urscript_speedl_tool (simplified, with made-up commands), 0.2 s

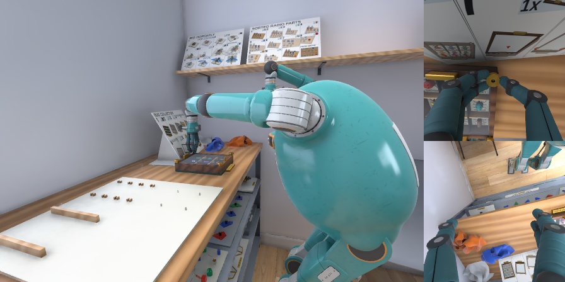R 323 54 1184, 0 100 0, -52 0 -86, 126, tips 0 -75 146, 12 74 147, -12 74 147. L -102 237 1095, 0 100 0, 34 0 94, 16, tips 0 17 145, 12 -17 146, -12 -16 146. Base. Camera 299, -1 17 98, 100 3 0

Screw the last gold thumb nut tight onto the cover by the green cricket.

right: speedl(in_tool([0.000, 0.000, 0.000, 0.00, 0.00, 0.00]), a=5)
right: rq_move(0)
right: set_thumb([0.000, 0.000, 0.000])
right: set_index([0.000, 0.000, 0.000])
right: set_middle([0.000, 0.000, 0.000])
left: speedl(in_tool([-0.006, -0.001, 0.001, -0.01, 0.00, 1.99]), a=5)
left: rq_move(252)
left: set_thumb([0.000, 0.000, 0.000])
left: set_index([0.000, 0.000, 0.000])
left: set_middle([0.000, 0.000, 0.000])
set_base([0.000, 0.000, 0.00])
